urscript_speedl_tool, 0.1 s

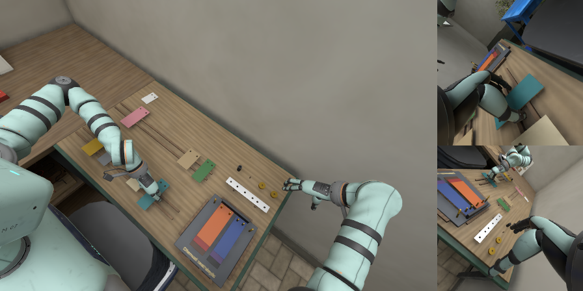R 317 574 177, 0 100 0, -79 0 61, 81, tips 13 -10 103, 18 89 104, 3 90 105. L -155 725 216, 1 100 -1, -79 1 61, 35, tips 13 -7 105, 13 -72 105, 5 -36 62. Base. Camera 1599, 10 85 51, 99 -11 0

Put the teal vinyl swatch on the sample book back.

speedl(in_tool([0.000, 0.000, 0.000, 0.00, 0.00, 0.00]), a=5) # right
rq_move(0) # right
set_thumb([0.000, 0.000, 0.000]) # right
set_index([0.000, 0.000, 0.000]) # right
set_middle([0.000, 0.000, 0.000]) # right
speedl(in_tool([0.000, 0.000, 0.000, 0.00, 0.00, 0.00]), a=5) # left
rq_move(158) # left
set_thumb([0.000, -0.041, 0.000]) # left
set_index([0.000, 0.046, 0.000]) # left
set_middle([0.000, 0.000, 0.000]) # left
set_base([0.000, 0.000, 0.00])
